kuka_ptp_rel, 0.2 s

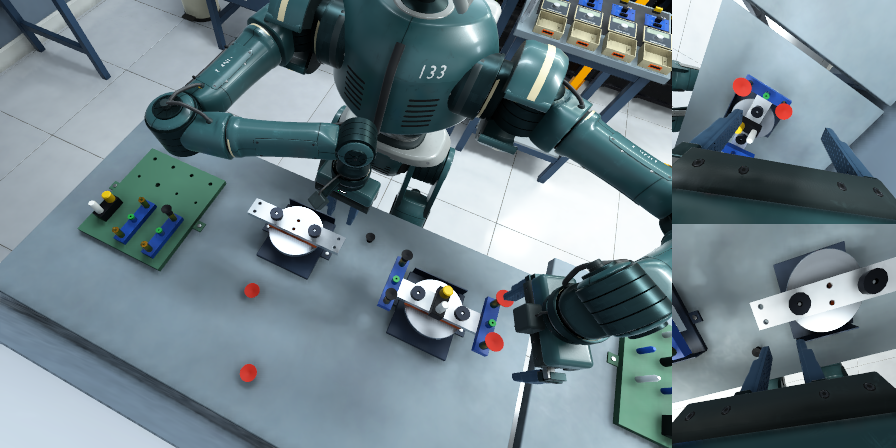R joints 83 14 -85 125 -98 99 112, 288 -3 116, 8 -2 -100, -5 -100 1, 35. L joints 93 70 -76 108 -83 107 -31, 407 346 216, -1 1 -100, 94 33 -1, 110. Torso joints 401. Base. Camera 629 108 757, -44 -15 -89, -43 90 6

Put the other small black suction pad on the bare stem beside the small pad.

R: PTP_REL {A1 -1.67, A2 -7.89, A3 -1.63, A4 -6.08, A5 -0.62, A6 -1.11, A7 0.52}
